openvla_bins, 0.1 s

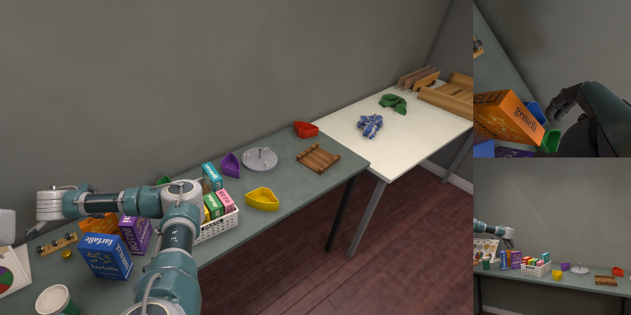R -444 165 915, 39 47 79, -62 -50 60, 49, tips 15 15 124, 23 79 126, 7 79 125, -10 40 67, -21 39 59. Base. Camera 921, -1 -76 -65

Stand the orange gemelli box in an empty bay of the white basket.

125 130 128 128 128 128 130 128 128 128 128 128 128 128 128 128 128 128 128 128 128 128 128 128 128
